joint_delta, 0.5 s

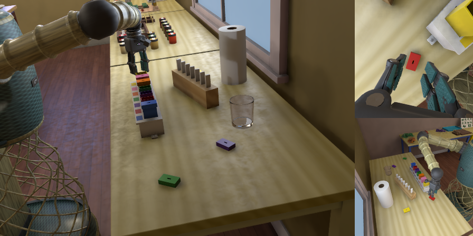R joints 108 11 78 105 105 79 -36, 599 182 81, -1 -1 -100, -81 -58 1, 44. Torso joints 554. Camera 802 -1383 604, -3 89 -45, 99 -2 -11

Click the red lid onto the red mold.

R488493486502482483524500
